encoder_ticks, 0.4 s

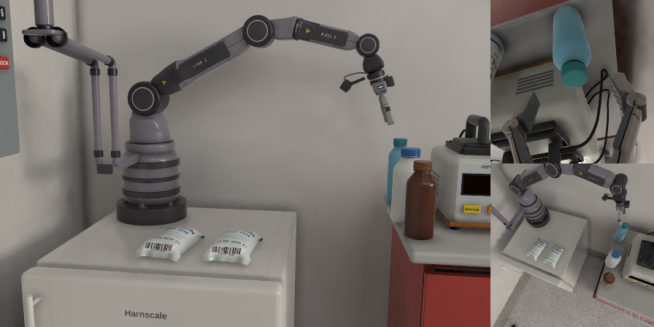R joints 1 55 48 0 58 0, 656 -14 294, 32 -1 -95, 3 100 0, 68. Camera 484 -1396 406, -15 97 -17, 99 15 0
2061,2679,2597,2047,2707,2052,68

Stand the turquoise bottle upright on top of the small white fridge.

2058,2697,2564,2047,2717,2050,68
